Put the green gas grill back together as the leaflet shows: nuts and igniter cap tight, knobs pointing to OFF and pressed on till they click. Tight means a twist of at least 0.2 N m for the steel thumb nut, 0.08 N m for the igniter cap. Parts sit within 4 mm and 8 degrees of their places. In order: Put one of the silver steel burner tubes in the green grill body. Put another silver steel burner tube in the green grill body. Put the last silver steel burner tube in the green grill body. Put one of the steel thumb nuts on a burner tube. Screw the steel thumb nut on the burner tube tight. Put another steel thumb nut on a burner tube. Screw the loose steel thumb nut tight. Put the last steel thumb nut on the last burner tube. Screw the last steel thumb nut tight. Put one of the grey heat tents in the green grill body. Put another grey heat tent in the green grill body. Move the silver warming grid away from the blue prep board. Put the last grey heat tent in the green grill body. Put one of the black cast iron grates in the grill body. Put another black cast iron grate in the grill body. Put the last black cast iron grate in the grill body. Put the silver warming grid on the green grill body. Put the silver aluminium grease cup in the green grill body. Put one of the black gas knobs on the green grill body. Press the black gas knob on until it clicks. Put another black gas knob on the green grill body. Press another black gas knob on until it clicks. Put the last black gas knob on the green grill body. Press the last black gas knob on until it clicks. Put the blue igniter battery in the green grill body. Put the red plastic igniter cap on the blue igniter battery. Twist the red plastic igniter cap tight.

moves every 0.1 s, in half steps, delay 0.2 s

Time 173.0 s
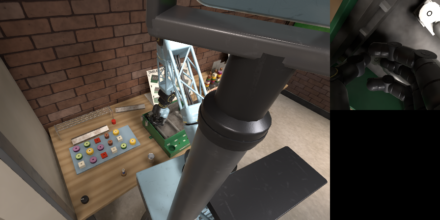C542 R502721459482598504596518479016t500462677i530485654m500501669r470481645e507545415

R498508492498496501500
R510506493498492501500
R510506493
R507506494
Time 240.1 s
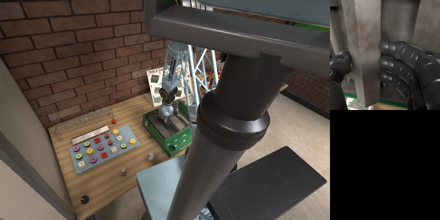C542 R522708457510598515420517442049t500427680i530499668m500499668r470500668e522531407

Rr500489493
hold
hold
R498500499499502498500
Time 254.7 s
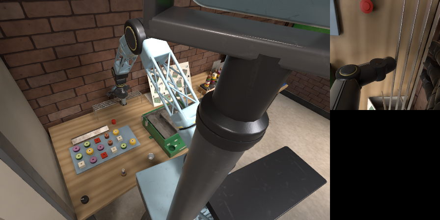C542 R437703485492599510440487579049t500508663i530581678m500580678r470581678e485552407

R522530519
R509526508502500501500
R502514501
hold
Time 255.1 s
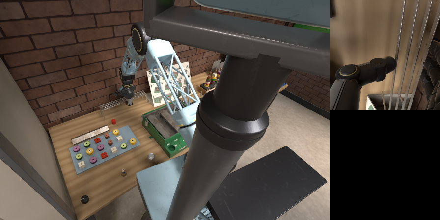C542 R445709491492599510440487579049t500508663i530581678m500580678r470581678e489556414

hold
hold
R499498502
R497498505
R497500505
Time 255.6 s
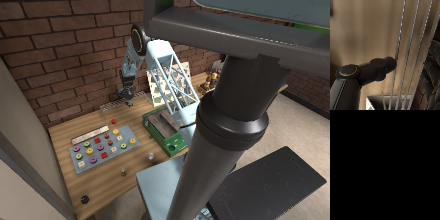C542 R445710491492599511440486579049t500508663i530581678m500580678r470581678e489557415

R499504502
R500508500
R500510500
R500510500
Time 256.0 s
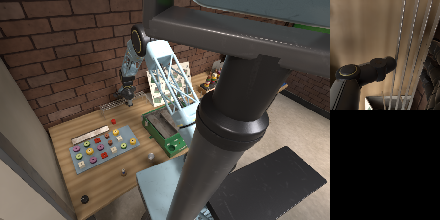C542 R444711492492599511440486579049t500508663i530581678m500580678r470581678e489558415

R500506500
R500504500
R500498500
hold
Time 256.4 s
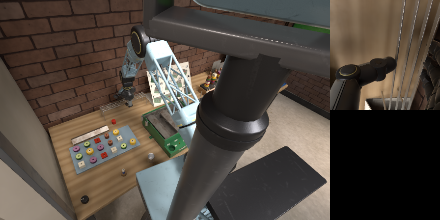C542 R444713492492599511440486579049t500508663i530581678m500580678r470581678e489559416

R500498500
hold
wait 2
Rt500485509i500503500m500502500r500503500
Rt500482510i500502500m500500501r500502500
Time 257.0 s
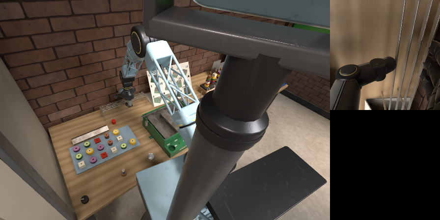C542 R444713492492599511440486579049t500508663i530581678m500580678r470581678e489559416

Rt500482510
R502502499t500488506i500501500m500502500r500501500
Rt500499502m500503500
Rt500504499
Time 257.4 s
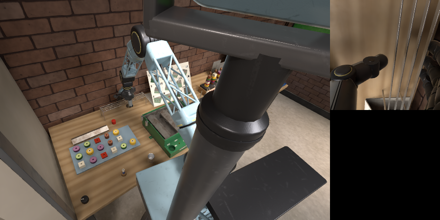C542 R444713492492599511440486579066t500491672i530582679m500581679r470582679e489559416

Rt500504499
Rt500501500i500501500r500501500
hold
Rt500499501
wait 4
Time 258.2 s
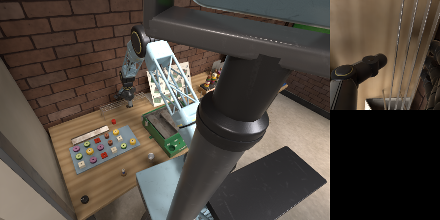C542 R444713492492599511440486579069t500492674i530585678m500584679r470584678e489559416

hold
R499500498
hold
R500500500
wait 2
R499498502
R495494506
R497480505
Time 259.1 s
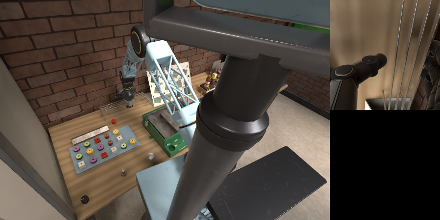C542 R444713492492599511440486579069t500492674i530585678m500584679r470584678e489559416

R499464502
R500450500
R500448500
R500468500
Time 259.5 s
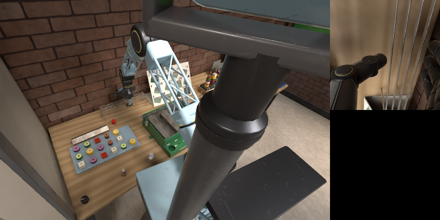C542 R444709493492599511440486579069t500492674i530585678m500584679r470584678e489557415

hold
hold
R500500500
Rt500488501i500499499m500499499r500499499
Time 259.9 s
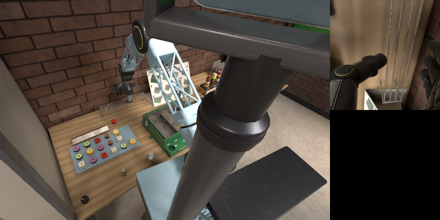C542 R444702493492599511440486579069t500492674i530585678m500584679r470584678e491553413

Rt500489501i500488503m500488503r500488503
Rt500481506i500488503m500488503r500488503
Rt500482504i500488503m500488503r500488503
Rt500482503i500488502m500488502r500488502
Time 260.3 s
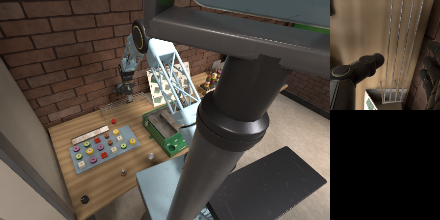C542 R444702493492599511440486579073t500484674i530581679m500581679r470581679e491553413

Rt500482502i500488502m500488502r500488502
Rt500482501i500488501m500488501r500488501
Rt500482501i500488501m500488501r500488501
Rt500482500i500488501m500488501r500488501
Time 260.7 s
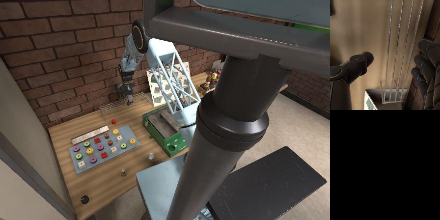C542 R444702493492599511440486579078t500464679i530565682m500565683r470565682e491553413

Rt500482499i500488500m500488500r500488500
Rt500482498i500488500m500488500r500488500
Rt500485498i500488499m500488499r500488499
Rt500488499i500488499m500488499r500488499
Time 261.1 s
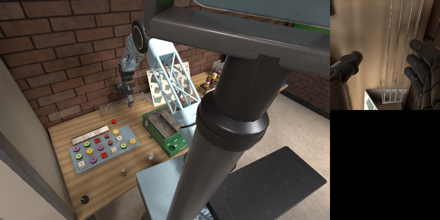C542 R444702493492599511440486579084t500443680i530550683m500550684r470550683e491553413

R498496499t500491499i500486498m500486498r500486498
R487480491498500499500t500492500i500486498m500486498r500486498
R470466477497500497500t500492499i500486497m500486497r500486497
R441470457494500495500t500493499i500486496m500486496r500486496
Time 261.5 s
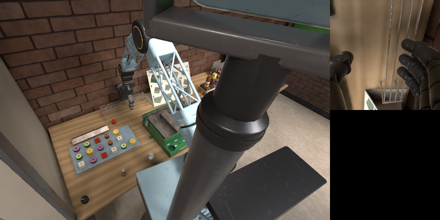C542 R444702493492599511440486579084t500427678i530535682m500535682r470535682e491553412

R415484437491500492500t500492499i500487496m500487496r500487496
R401496427489502491500t500493499i500487496m500487496r500487496
R396502422489502491500t500493499i500487495m500487495r500487495
R393502419487500491500t500493498i500487495m500487495r500487495
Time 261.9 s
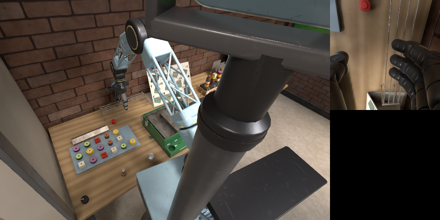C542 R432696484495600507440491579076t500418677i530518678m500517678r470518678e484552406

R393504419487500491500t500494498i500488494m500488494r500488494
R393504419487500491500i500490495m500491495r500491495
R395508420489500491500i500494495m500494495r500494495
R398522423490500493500i500496496m500496496r500496496
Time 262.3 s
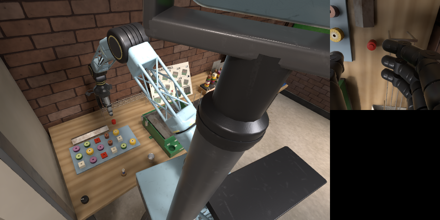C542 R409697467502600498440503580069t500410676i530502672m500502672r470502672e470558399

R406542429490500493500i500497497m500497497r500497497
R433564449493500496500
R462578471496500499500i500499499m500499499
R486568489
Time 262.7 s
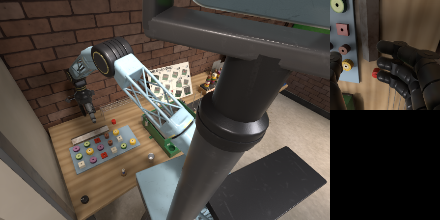C542 R388701450509599490441513580064t500408675i530495666m500495667r470495666e457571394

R497550497
R500526500
hold
hold
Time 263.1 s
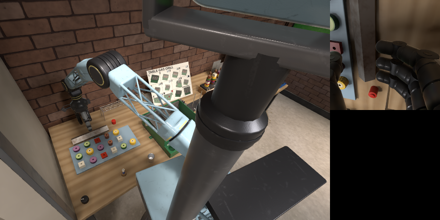C542 R382715446510599488441516579063t500408675i530494665m500494666r470495666e452583395

R502498499
R501502498
R501522498
R501542498
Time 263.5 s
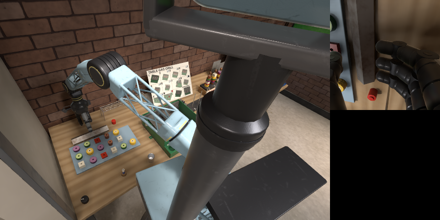C542 R382716446509599488441515579063t500408675i530494665m500494666r470495666e452583396

R501554498
R503552497
R501542498
R500530500
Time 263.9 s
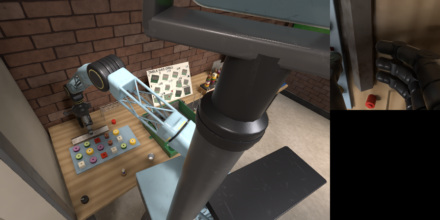C542 R383724446509599488441515579063t500408675i530494665m500494666r470495666e450588397

R495516506
R494508508
R493504510t500498499
R489502514t500497499
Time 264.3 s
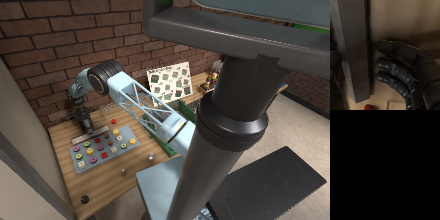C542 R382731446509599488441515579064t500407674i530494665m500494666r470495666e449593398

R491502513t500498500
R491500513t500500501
R493500510t500504503
R495500510t500507504
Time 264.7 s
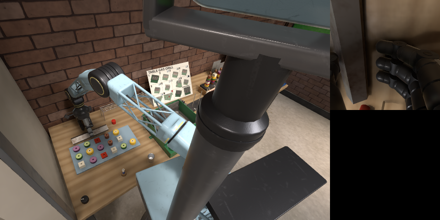C542 R381731448509599488441516579069t500402672i530494665m500494666r470495666e449596399

R497498505t500510504
R499496502t500506502
R500490500t500501499
R503486497t500499497
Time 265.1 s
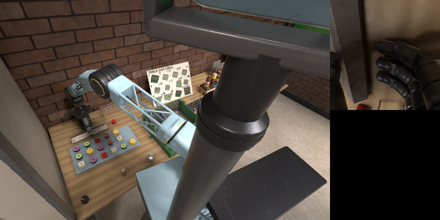C542 R379731450509599487441516579067t500404674i530494665m500494666r470495666e449598399

R511492486
R517502478t500501500e496478487
R512504484t500501502
hold
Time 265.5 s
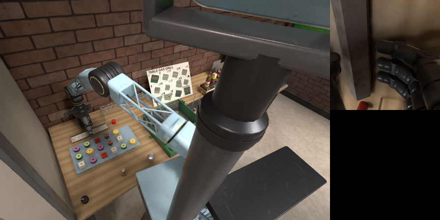C542 R380729449509599488441515579065t500406673i530494665m500494666r470495666e449595399

hold
Rt500501501
hold
R502502499
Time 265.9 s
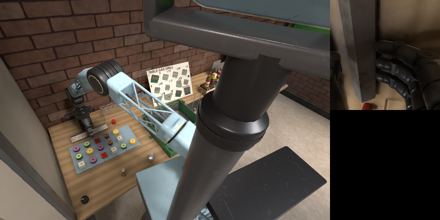C542 R382730447509599488441515579065t500406675i530494665m500494666r470495666e449593397

R502506499500502500500
R502508499
R500510500
R500510500
R500510500
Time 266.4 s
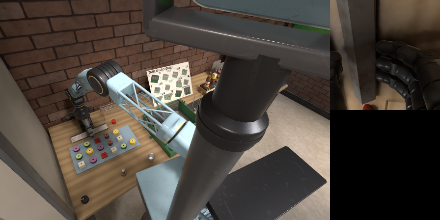C542 R382731447509599488442515580064t500407675i530494665m500494666r470495666e449594397

R500506500
R500504500
hold
Rm500501500
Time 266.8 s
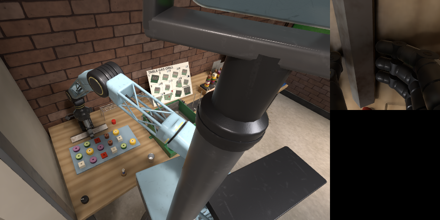C542 R382733447509599488442515580064t500407675i530494665m500494665r470494665e448595397

R501504498i500501501m500502500
Ri500502502m500503501
Rt500503499i500502501m500502501
Rt500510503i500501501m500500501
Rt500525508
Rt500525507r500501501
Rt500525506i500501501m500499501
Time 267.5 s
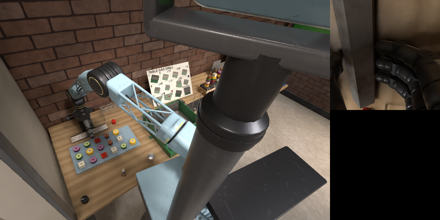C542 R382733447509599488442515580061t500410675i530494665m500495665r470494665e448595397

R499506502500500500500t500526505m500499500
Rt500526504i500499499m500498499r500499499
Rt500526504i500497497m500497497r500497498
Rt500527504i500494496m500495496r500495497
